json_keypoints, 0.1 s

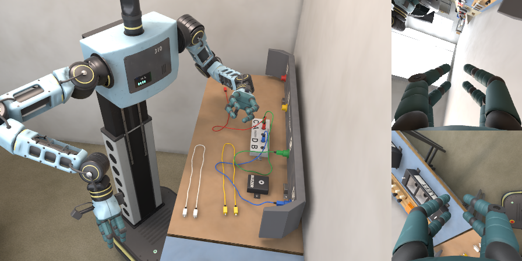R 414 -417 178, 38 -18 -91, -90 16 -41, 22, tips 19 -19 131, 19 19 131, -19 19 131, -19 -19 131. L 441 107 342, 57 -81 16, 81 50 -31, 22, tips 19 19 131, 19 -19 131, -19 -19 131, -19 19 131. Base. Camera 973 -634 1062, -53 53 -66, 71 70 -2
{"right": {"points": [368.2, -395.6, 286.5, 433.0, -420.3, 186.3, 395.0, -413.3, 168.9], "thumb": [18.9, -19.1, 131.4], "index": [18.6, 19.5, 131.1], "middle": [-18.6, 19.4, 131.0], "ring": [-18.6, -19.1, 131.3]}, "left": {"points": [372.9, 204.3, 323.6, 457.7, 117.7, 335.9, 424.1, 96.7, 349.0], "thumb": [18.6, 19.4, 130.9], "index": [18.6, -18.6, 131.3], "middle": [-18.6, -18.6, 131.3], "ring": [-18.6, 18.6, 131.3]}, "base": [0.0, 0.0, 0.000]}

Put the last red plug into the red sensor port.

{"right": {"points": [368.2, -395.2, 286.7, 432.9, -420.0, 186.5, 395.2, -413.1, 169.2], "thumb": [18.9, -19.6, 131.5], "index": [18.6, 19.7, 131.3], "middle": [-18.6, 19.4, 131.2], "ring": [-18.6, -19.1, 131.4]}, "left": {"points": [367.3, 259.0, 256.7, 487.0, 236.5, 256.0, 476.1, 217.0, 291.8], "thumb": [18.6, 19.3, 130.3], "index": [18.6, -18.9, 131.3], "middle": [-18.6, -18.9, 131.3], "ring": [-18.6, 18.9, 131.3]}}
